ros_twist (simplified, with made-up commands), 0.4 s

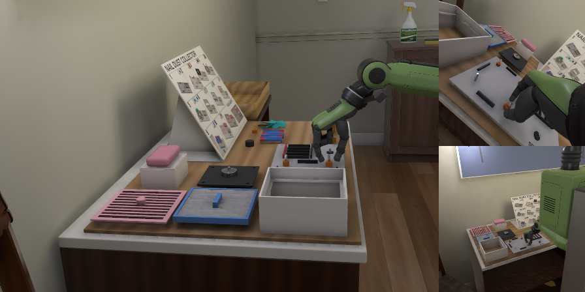R 460 -146 829, 0 0 -100, 100 3 0, 12, tips 16 28 125, 15 65 126, 7 45 64, -11 43 57. Base. Camera 630 1047 1238, 8 -95 -30, -100 -6 -6

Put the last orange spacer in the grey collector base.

twist: {linear: {x: 0.023, y: -0.133, z: 0.059}, angular: {x: 0.02, y: 0.03, z: -0.43}}
gripper: {position: 0.014}
thumb: {thumb_x: 0.000, thumb_y: 0.000, thumb_z: 0.000}
index: {index_x: 0.000, index_y: -0.003, index_z: -0.002}
middle: {middle_x: -0.002, middle_y: -0.005, middle_z: 0.019}
ring: {ring_x: 0.001, ring_y: -0.001, ring_z: 0.012}
cmd_vel: {linear: {x: 0.000, y: 0.000}, angular: {z: 0.000}}
